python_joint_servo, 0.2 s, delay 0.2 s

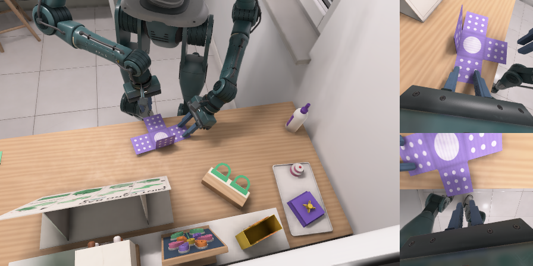R joints 23 15 -76 98 24 -87 -140, 268 2 37, 4 3 -100, 58 -82 0, 16. L joints -23 10 -2 101 46 -55 114, 315 153 16, 38 -53 -76, -82 -58 0, 33. Torso joints 466. Base. Camera 770 230 812, -49 -2 -87, -19 98 8
right.servo_j([0.401, 0.260, -1.331, 1.709, 0.417, -1.521, -2.451])
right.gripper.move(0.016)
left.servo_j([-0.401, 0.180, -0.043, 1.767, 0.809, -0.965, 1.988])
left.gripper.move(0.033)
torso.move(0.466)
base.move(0.000, 0.000, 0.000)

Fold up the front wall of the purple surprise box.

right.servo_j([0.400, 0.247, -1.337, 1.654, 0.415, -1.481, -2.463])
left.servo_j([-0.392, 0.173, -0.050, 1.741, 0.789, -0.958, 1.988])
